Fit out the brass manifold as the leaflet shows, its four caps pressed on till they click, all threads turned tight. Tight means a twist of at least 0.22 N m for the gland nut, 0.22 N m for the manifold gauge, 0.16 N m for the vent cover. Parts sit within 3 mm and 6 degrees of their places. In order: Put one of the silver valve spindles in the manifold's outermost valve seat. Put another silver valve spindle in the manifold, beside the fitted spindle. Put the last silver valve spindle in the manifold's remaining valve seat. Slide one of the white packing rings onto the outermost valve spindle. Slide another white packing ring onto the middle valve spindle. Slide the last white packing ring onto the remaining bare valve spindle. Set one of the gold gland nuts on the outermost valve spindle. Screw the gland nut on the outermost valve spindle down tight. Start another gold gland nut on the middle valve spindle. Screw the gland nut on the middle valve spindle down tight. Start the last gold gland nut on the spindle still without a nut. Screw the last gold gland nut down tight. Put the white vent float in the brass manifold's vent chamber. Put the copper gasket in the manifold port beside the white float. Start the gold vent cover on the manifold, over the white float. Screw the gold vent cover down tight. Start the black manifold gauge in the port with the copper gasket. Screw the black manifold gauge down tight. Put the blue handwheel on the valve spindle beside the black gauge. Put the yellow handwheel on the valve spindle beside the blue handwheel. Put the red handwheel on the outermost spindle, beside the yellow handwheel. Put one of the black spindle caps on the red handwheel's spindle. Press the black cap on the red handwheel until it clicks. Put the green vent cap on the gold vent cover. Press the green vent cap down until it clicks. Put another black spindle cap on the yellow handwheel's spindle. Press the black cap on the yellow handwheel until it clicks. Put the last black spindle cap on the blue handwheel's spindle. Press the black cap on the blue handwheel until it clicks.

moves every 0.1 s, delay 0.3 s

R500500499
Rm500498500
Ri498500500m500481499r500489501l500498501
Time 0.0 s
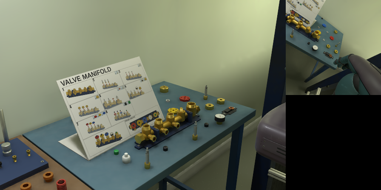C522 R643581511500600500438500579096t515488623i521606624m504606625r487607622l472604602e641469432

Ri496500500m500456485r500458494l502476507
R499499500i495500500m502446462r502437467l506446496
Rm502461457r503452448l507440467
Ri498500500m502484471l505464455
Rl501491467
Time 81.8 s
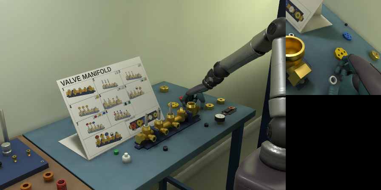C522 R559653584494599487410500543019t517524606i517571608m506544574r490540566l478539560e622548520

hold
Rt500505500i500495500
hold
Ri501495500
Ri500495500
hold
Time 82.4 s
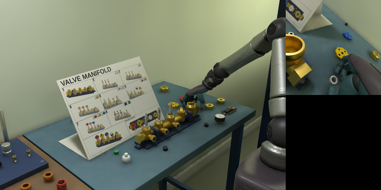C522 R559653584494599488410500543015t517526606i517568607m506544574r490540566l478539560e622548520

Rt500502501i500496501
Rt501503501i501496501
Rt501503500i501495500
Rt500500499i500499499
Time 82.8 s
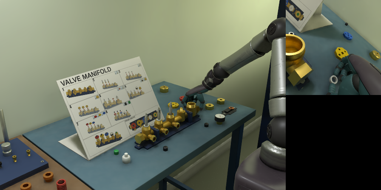C522 R559653584494599487410500543010t517528606i518563607m506544574r490540566l478539560e622548520

Rt500502498i500497498m500500498r500501498l501500498
Rt501505498i501495497m500500497r500500497
Rm500500497r500500497l501500497
R501497499t500505498i501494498m500500497r500500497
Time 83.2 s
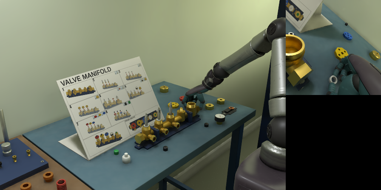C522 R559653584494599488410500543007t517529606i518561608m506544574r490540566l478539560e622548520

R501491499m500500497r500500497l501500497
R500482498m500500497r500500497
R498472495t500501499i501496498m500500497r500500497l500500498
R494464489m500500497r500501498l500501498
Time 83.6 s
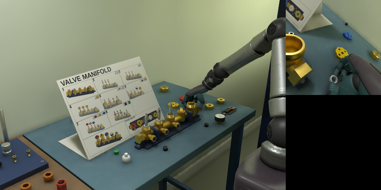C522 R559653584494599487410500543006t518531606i518561608m507544570r490540562l479539556e622548520

R489458482499499500500l500501499
R483457473m500501500r500502500l500501500
R478459464499500499500m500500501
R474462457
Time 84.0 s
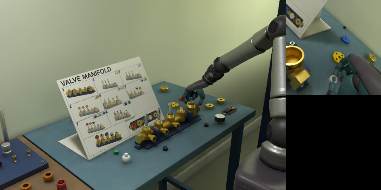C522 R558645583494599488410500543006t518531606i518561608m507544566r490540559l479540554e621545515

R472466453500501500500
R471470451500502501500
R471473450500502501500t500502499i500495498m500500499
R470474450500502500500t500503499i500494498m500501498r499500498l500501499
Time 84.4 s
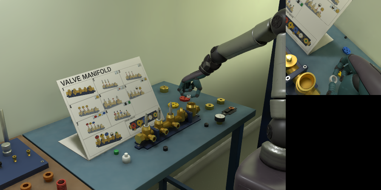C522 R550629570495599487410501543006t518531606i519561608m507544566r490542559l479541554e616535497

R470476451500502500500i501494497r499501498l500501498
R471479453t500504498i501493497m500501498r500501498
R474483457500501501500i501494497
R479489464500501501500t500502498i501496498
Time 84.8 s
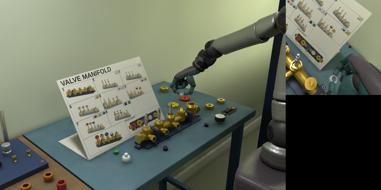C522 R539620552494599487411501546006t518531607i518561608m507545565r490542558l478541553e614531482

R484497471t500501499m500499501
R488505480500501500500m500499502r500499501l500499501
R493511488m500499502r500499502l500499502
R497513494m500500502
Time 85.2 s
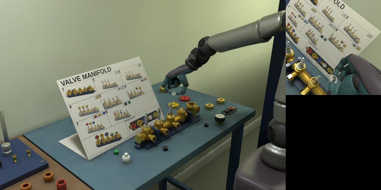C522 R530615538493599488412500547007t518531606i518561608m507545564r490543557l478542552e614530473

R500509498
hold
hold
hold
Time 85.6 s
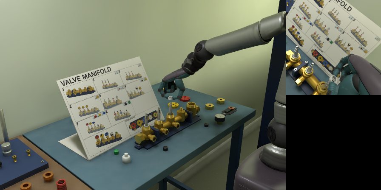C522 R528618534494599488412500548006t518531606i518561608m507544566r490542559l478541553e613530473

hold
hold
R502500500
R502500501
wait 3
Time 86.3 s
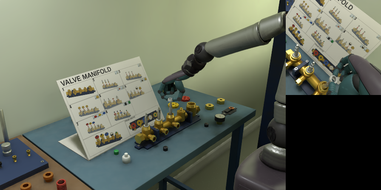C522 R528619534494599488412500548006t518531606i518561608m507544566r490542559l478541554e613530473

hold
R502500500
hold
R503502500
R502504500
R502506500
R501507500
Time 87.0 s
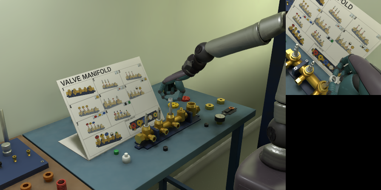C522 R528619534494599488412500548006t518531606i518561608m507544566r490542559l478541554e613530473

R501506500
R500506500
R501506500
R501507500
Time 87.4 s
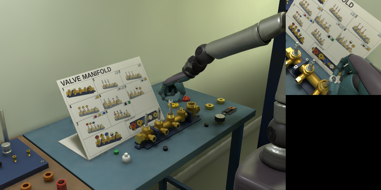C522 R528621534494599488412500548006t518531606i518561608m507544566r490542559l478541554e613530475

R501506500
R501506499
R501506499
R501507499
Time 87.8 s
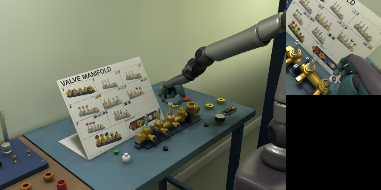C522 R528624534494599488412500548006t518531606i518561608m507544566r490542559l478541554e613531476

R501506500
R501506500
R501506500
R501507500
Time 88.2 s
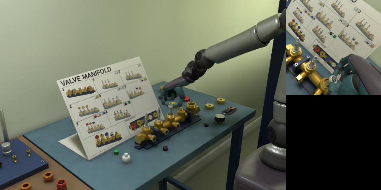C522 R528626534494599488412500548006t518531606i518561608m507544566r490542559l478541554e613531477

R501507500
R501506500
R501506499
R501506499
